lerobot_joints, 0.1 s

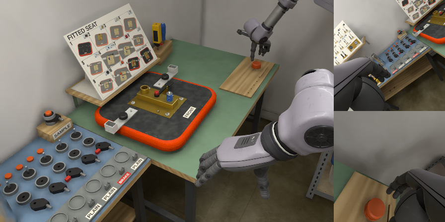R joints -52 44 74 30 -57 152, -101 -670 81, 0 1 -100, -86 -51 0, 68, tips 15 5 125, 24 88 125, 5 89 125, -11 40 66, -27 38 59. L joints 10 36 124 52 -89 -18, 475 324 405, 6 6 -100, -74 67 0, 96, tips 15 12 123, 26 -105 124, 5 -106 125, -16 -106 122, -40 -102 103. Torso joints 658. Base. Camera 677 680 893, -16 -77 -62, -97 22 -3
{"right_j1.pos": -52.4, "right_j2.pos": 44.4, "right_j3.pos": 73.6, "right_j4.pos": 29.7, "right_j5.pos": -56.8, "right_j6.pos": 152.0, "right_grip.pos": 71, "right_thumb_x.pos": 14.7, "right_thumb_y.pos": 5.4, "right_thumb_z.pos": 124.5, "right_index_x.pos": 24.3, "right_index_y.pos": 88.4, "right_index_z.pos": 125.4, "right_middle_x.pos": 5.0, "right_middle_y.pos": 88.8, "right_middle_z.pos": 125.1, "right_ring_x.pos": -11.3, "right_ring_y.pos": 39.8, "right_ring_z.pos": 66.3, "right_little_x.pos": -27.1, "right_little_y.pos": 37.7, "right_little_z.pos": 59.4, "left_j1.pos": 9.9, "left_j2.pos": 35.6, "left_j3.pos": 123.8, "left_j4.pos": 52.3, "left_j5.pos": -89.4, "left_j6.pos": -17.7, "left_grip.pos": 100, "left_thumb_x.pos": 15.1, "left_thumb_y.pos": 12.0, "left_thumb_z.pos": 123.1, "left_index_x.pos": 25.9, "left_index_y.pos": -105.5, "left_index_z.pos": 124.4, "left_middle_x.pos": 5.0, "left_middle_y.pos": -106.2, "left_middle_z.pos": 125.3, "left_ring_x.pos": -16.1, "left_ring_y.pos": -106.3, "left_ring_z.pos": 121.7, "left_little_x.pos": -39.7, "left_little_y.pos": -102.1, "left_little_z.pos": 103.2, "t1.pos": 657.8, "forward.pos": 0.0, "left.pos": 0.0, "turn_left.pos": 0.0}

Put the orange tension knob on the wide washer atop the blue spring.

{"right_j1.pos": -50.4, "right_j2.pos": 43.0, "right_j3.pos": 68.6, "right_j4.pos": 29.3, "right_j5.pos": -54.7, "right_j6.pos": 149.8, "right_grip.pos": 71, "right_thumb_x.pos": 14.8, "right_thumb_y.pos": 5.8, "right_thumb_z.pos": 124.5, "right_index_x.pos": 24.3, "right_index_y.pos": 88.0, "right_index_z.pos": 125.4, "right_middle_x.pos": 5.0, "right_middle_y.pos": 88.0, "right_middle_z.pos": 125.6, "right_ring_x.pos": -11.4, "right_ring_y.pos": 39.7, "right_ring_z.pos": 66.3, "right_little_x.pos": -27.3, "right_little_y.pos": 37.8, "right_little_z.pos": 59.2, "left_j1.pos": 10.0, "left_j2.pos": 35.6, "left_j3.pos": 123.8, "left_j4.pos": 52.3, "left_j5.pos": -89.4, "left_j6.pos": -17.7, "left_grip.pos": 100, "left_thumb_x.pos": 15.0, "left_thumb_y.pos": 11.9, "left_thumb_z.pos": 123.1, "left_index_x.pos": 25.9, "left_index_y.pos": -105.4, "left_index_z.pos": 124.4, "left_middle_x.pos": 5.0, "left_middle_y.pos": -106.2, "left_middle_z.pos": 125.3, "left_ring_x.pos": -16.1, "left_ring_y.pos": -106.3, "left_ring_z.pos": 121.7, "left_little_x.pos": -39.7, "left_little_y.pos": -102.0, "left_little_z.pos": 103.2, "t1.pos": 657.8, "forward.pos": 0.3, "left.pos": 0.0, "turn_left.pos": 0.0}
